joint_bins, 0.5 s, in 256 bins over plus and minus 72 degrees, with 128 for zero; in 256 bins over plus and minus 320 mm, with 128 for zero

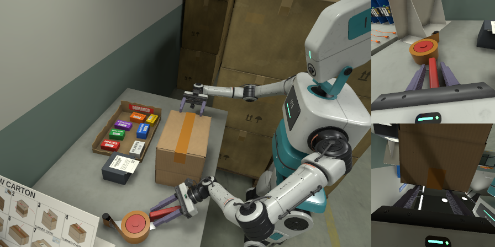R joints 45 29 -35 53 138 -86 -94, 542 -103 245, -5 100 7, -100 -5 0, 90. L joints 61 44 -108 96 -1 -78 -58, 565 351 21, 74 46 -49, 53 -85 0, 50. Torso joints 399. Base. Camera 420 826 911, 12 -77 -62, -97 -23 10

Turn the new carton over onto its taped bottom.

128 130 129 134 128 130 132 180 137 142 135 145 144 138 122 179 128 128 128 128
